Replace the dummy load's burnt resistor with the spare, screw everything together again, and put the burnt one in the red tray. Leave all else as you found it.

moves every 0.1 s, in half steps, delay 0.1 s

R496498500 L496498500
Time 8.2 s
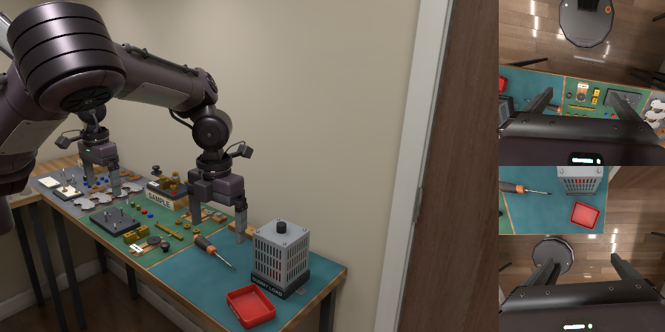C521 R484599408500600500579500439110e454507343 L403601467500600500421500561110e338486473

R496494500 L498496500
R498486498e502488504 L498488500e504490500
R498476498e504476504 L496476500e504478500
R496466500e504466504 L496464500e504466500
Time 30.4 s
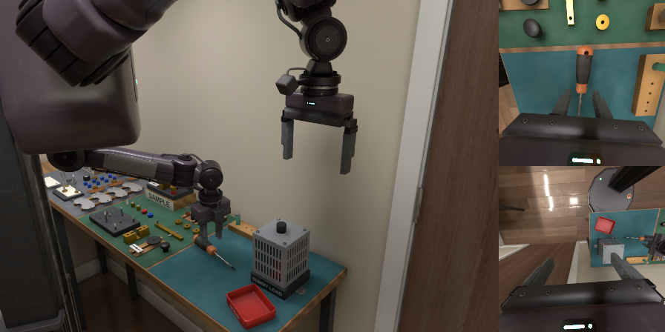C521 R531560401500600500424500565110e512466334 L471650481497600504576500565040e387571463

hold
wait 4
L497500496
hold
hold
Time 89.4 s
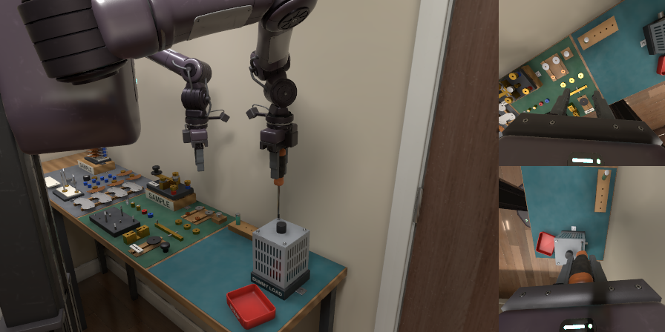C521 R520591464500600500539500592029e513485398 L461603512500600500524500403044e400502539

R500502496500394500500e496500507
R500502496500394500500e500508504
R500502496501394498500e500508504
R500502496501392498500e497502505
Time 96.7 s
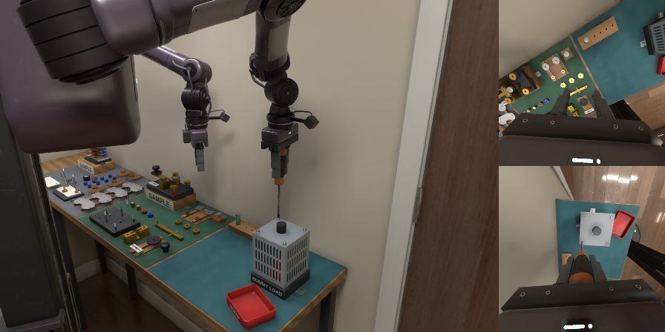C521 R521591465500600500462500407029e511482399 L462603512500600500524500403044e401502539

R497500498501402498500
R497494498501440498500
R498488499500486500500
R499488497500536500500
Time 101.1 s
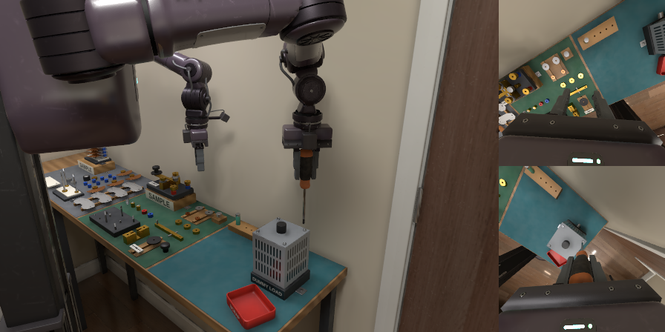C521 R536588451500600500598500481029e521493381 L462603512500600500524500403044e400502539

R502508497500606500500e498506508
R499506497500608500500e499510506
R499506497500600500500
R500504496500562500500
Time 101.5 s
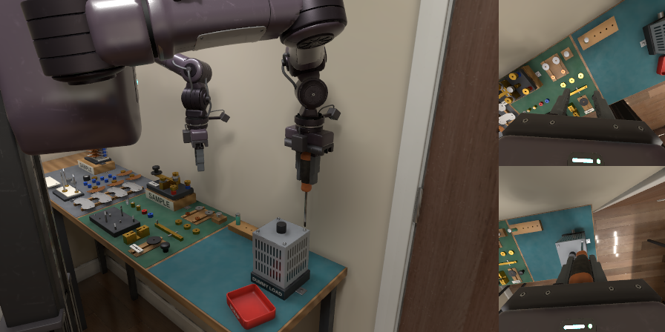C521 R536590450500600500555500416029e522496382 L462603512500600500524500403044e400503539

R499500497502522501500
R497498496
hold
R497498496
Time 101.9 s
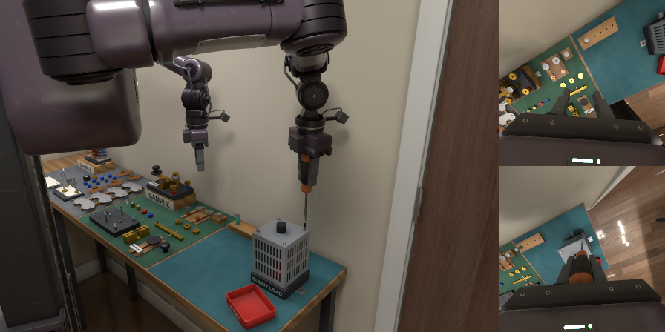C521 R536590450500600501546501411029e522497381 L462603512500600500524500403044e400503539

R499506497500496500500
R499514497498486499500
R497510498500450500500
R497504498501414498500e495476509
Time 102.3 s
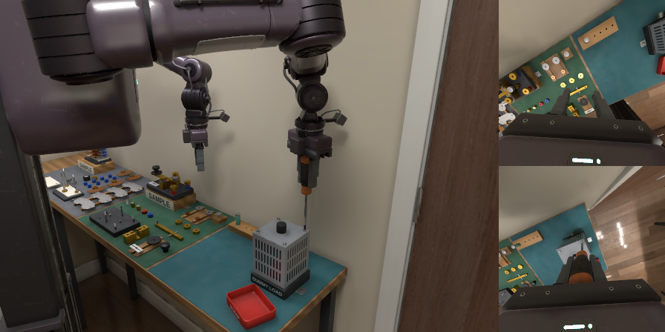C521 R536591450500600500561500421029e521497382 L462603512500600500524500403044e400503539

R497502496501398498500
R497502496500394500500
R497502496500392500500e490474517
R497502496500394500500
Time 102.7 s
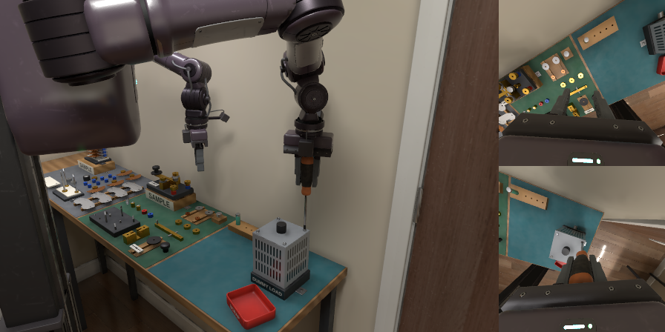C521 R536591450500600500599500489029e520490384 L462603512500600500524500403044e400503539

R496502495501394498500
R496502495501392498500e487472520
R497502496500394500500
R497502496500394500500e491486511
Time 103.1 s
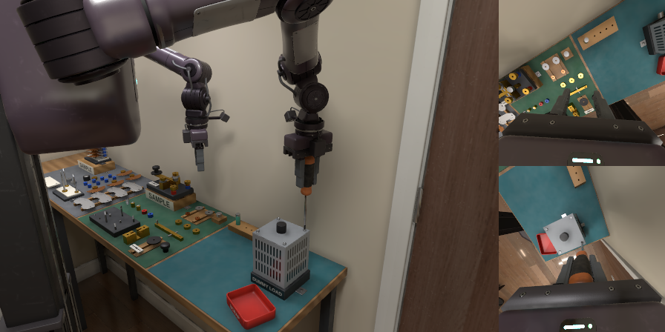C521 R536591450500600500576500565029e518483387 L462603512500600500524500403044e400502539

R498502495501394498500e499500502
R498502495501394498500e503508499
R498502495500394500500e502508501
R500502496500394500500e500506504
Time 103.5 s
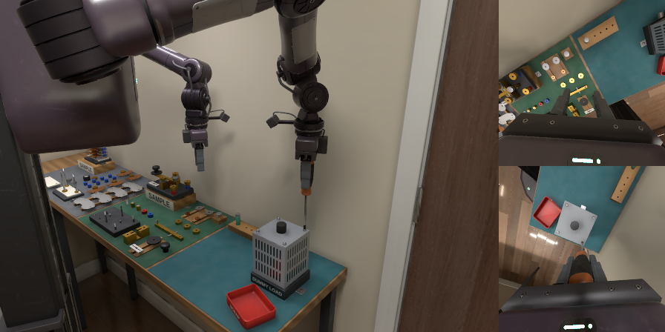C521 R536591450500600500504500600029e518483387 L462603512500600500524500403044e400502539

R500502496500394500500e499506506
R500502496501394498500e500506504
R500502496501394498500e500504504
R500502496500394500500e499504506
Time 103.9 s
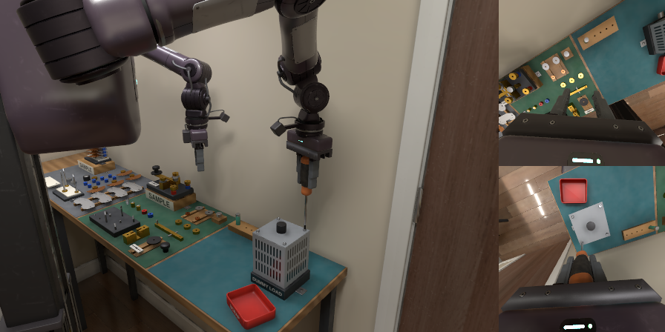C521 R536591450500600500430500571029e518482386 L462603512500600500524500403044e400502539

R502502497500394500500e499506506
R499502497500394500500e500508504
R499502497501394498500e500506504
R499502497501394498500e499506506
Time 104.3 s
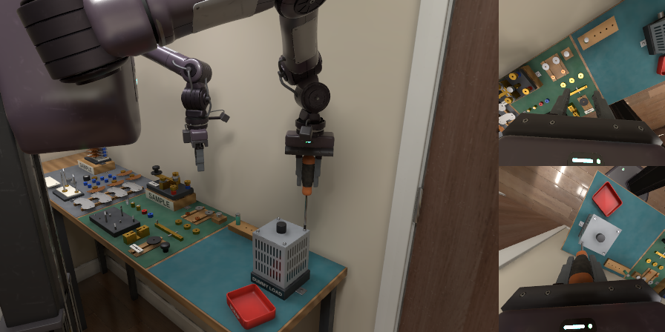C521 R536591450500600500400500497029e518482387 L462603512500600500524500403044e400502539

R501502498500394500500e498504508
R501502498500394500500e497504510
R498502499500394500500e499506506
R498502499501394498500
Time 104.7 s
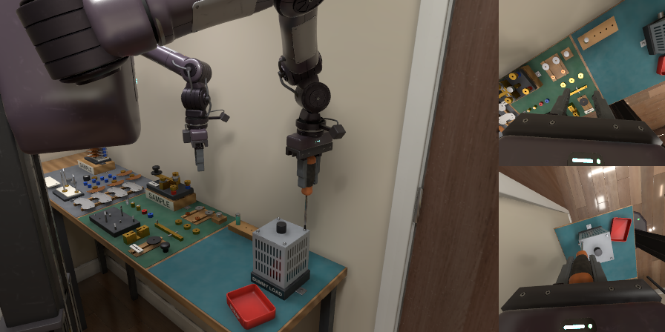C521 R537591450500600500434500425029e517482387 L462603512500600500524500403044e400502539

R498502499501394498500
R498502499501402498500
R498502499500440500500
R498502499500480500500
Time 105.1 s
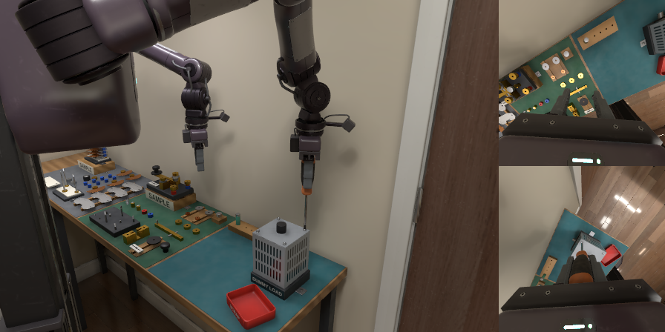C521 R537591450500600500494500400029e514478390 L461603512500600500524500403044e400502539

hold
R497502496
hold
R497494496
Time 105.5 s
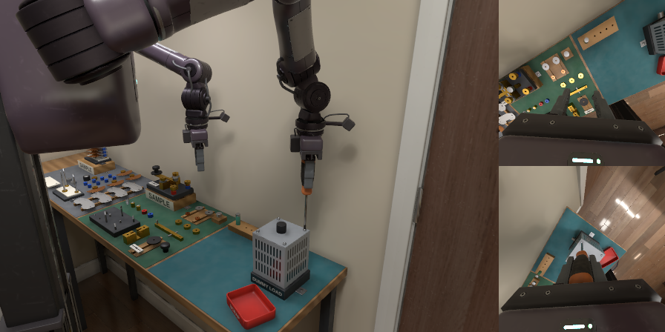C521 R537591450500600500496500400029e514478390 L462603512500600500524500403044e400502539

R499488497500508500500
R499488497500546500500
R497492496500586500500
R498496495500604500500
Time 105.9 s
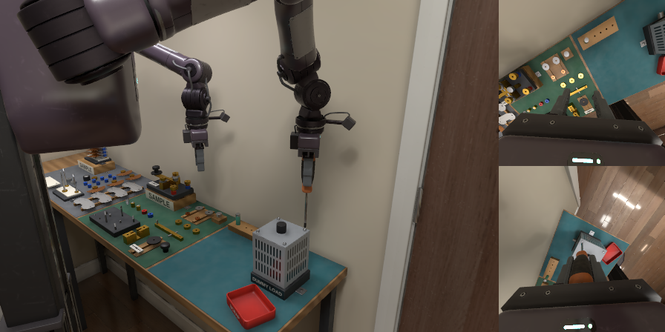C521 R537590450500600500462500407029e516479388 L462603512500600500524500403044e400502539

R499498493500606500500
R498500495501606498500
R497500496501606498500
R497498496500604500500
